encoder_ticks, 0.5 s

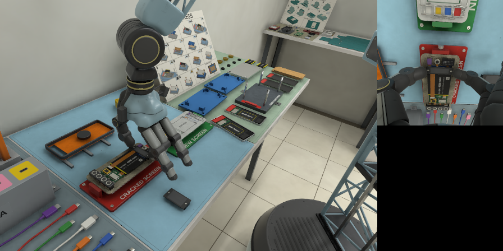R joints 8 59 15 91 -24 34 -121, 783 32 847, 0 0 -100, -78 63 0, 52, tips 0 -39 162, 30 125 157, 0 36 164, -30 125 157. Torso joints 624. Camera 740 554 1285, -12 -82 -56, -99 7 10
2136,2718,2217,3080,1781,2430,673,52,0,-39,162,30,125,157,0,36,164,-30,125,157,624

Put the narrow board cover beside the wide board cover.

2136,2719,2217,3079,1780,2429,673,43,0,-34,158,30,125,157,0,32,160,-30,125,156,624
